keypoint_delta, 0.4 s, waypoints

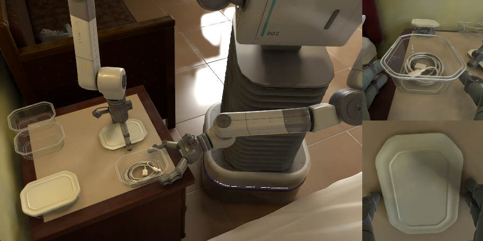R -201 860 746, 0 100 0, -41 0 91, 126, tips 0 -74 146, 12 72 146, -12 72 147. L -70 849 599, -91 23 -36, -37 0 93, 108, tips 0 63 146, 12 -62 147, -12 -62 147. Camera 1424, 0 73 68, 100 -1 0

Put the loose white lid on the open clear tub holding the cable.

R500503500494500513507500485t500505500i500494500m500494499 L500502499504500491497500510t500495500i500505500m500505500
